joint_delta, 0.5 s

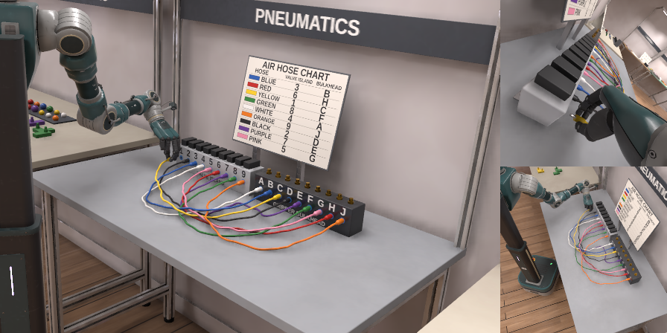R joints 31 8 36 61 -52 -106 108, 422 -480 56, -7 -5 -100, -85 -52 9, 8, tips 14 31 124, 24 54 125, 6 55 126, -10 42 56, -22 42 51. Torso joints 893. Base. Camera -1549 -241 714, 91 -25 -32, -24 -97 6

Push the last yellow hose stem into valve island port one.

R536533510423504518529492t504517495i498493498m499490495r500499501l500500500 B500500500
